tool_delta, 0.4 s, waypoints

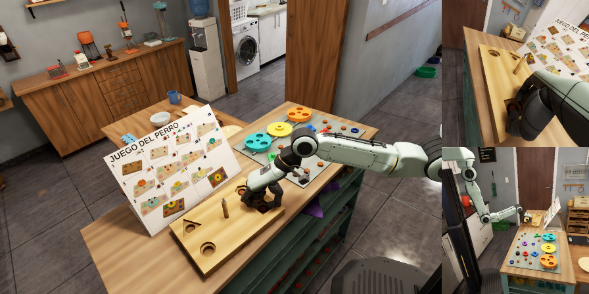R 50 659 530, -2 99 -12, -99 0 11, 14, tips 22 33 129, 23 80 130, 8 52 89, -13 48 79. Base. Camera 1590, -8 59 80, 99 13 0

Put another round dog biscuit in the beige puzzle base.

R477475479500500500503t500498500i500502500m500500500r500500500
